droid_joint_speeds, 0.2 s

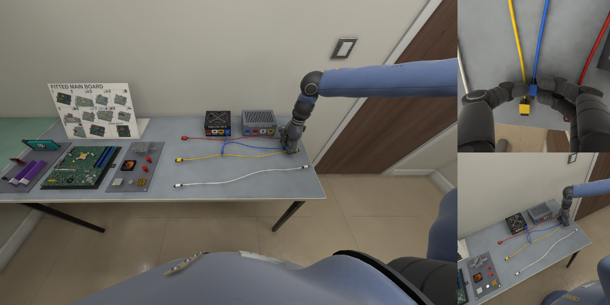R joints 103 51 -117 111 -72 3 147, 683 -330 809, -4 1 -100, 100 3 -4, 13, tips 0 -20 159, 15 15 161, -15 16 160. Torso joints 638. Base. Camera 133 -8 1449, 63 0 -77, -1 -100 0

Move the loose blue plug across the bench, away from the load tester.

[0.00, 0.00, 0.00, 0.00, 0.00, 0.00, 0.00, 0.96, 0.000, 0.007, -0.001, 0.000, -0.016, 0.001, 0.000, -0.015, 0.001, 0.000, 0.000, 0.000, 0.00]
